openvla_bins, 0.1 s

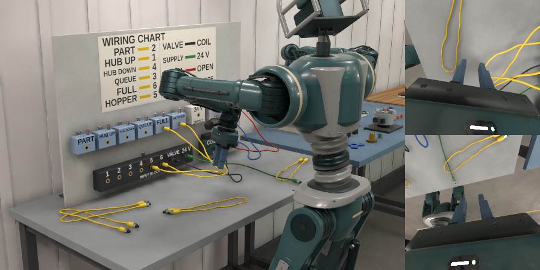R 380 -116 2141, 20 98 8, 68 -19 71, 28. L 56 102 1940, -22 97 14, -43 -22 87, 28. Base. Camera 723, -1 -97 -26

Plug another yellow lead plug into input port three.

128 128 128 128 128 128 64 128 128 128 128 128 128 65 129 142 128
